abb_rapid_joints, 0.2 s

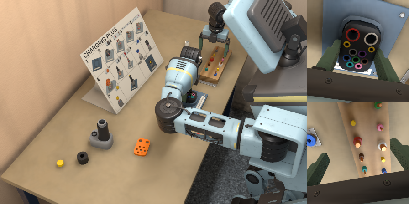R joints 112 57 -76 110 -90 100 -44, 480 -294 93, -1 -1 -100, -99 -12 1, 110. L joints 111 10 -83 93 -97 96 -92, 473 -14 44, 0 1 -100, 12 -99 -1, 59. Torso joints 386. Base. Camera 42 989 1091, 36 -60 -71, -86 -52 0
T_ROB_R: MoveAbsJ [112.4,56.9,-76.3,109.9,-90.2,99.9,-44.4], vmax, fine, tool0;
T_ROB_R: g_MoveTo 110.0;
T_ROB_L: MoveAbsJ [110.6,10.5,-83.1,92.7,-97.5,96.1,-91.7], vmax, fine, tool0;
T_ROB_L: g_MoveTo 58.6;
Set_torso [386.2];
Set_base [0.0,0.0,0.0];

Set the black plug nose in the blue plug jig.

T_ROB_R: MoveAbsJ [110.9,57.3,-76.8,110.1,-91.4,98.5,-44.7], vmax, fine, tool0;
T_ROB_L: g_MoveTo 68.6;
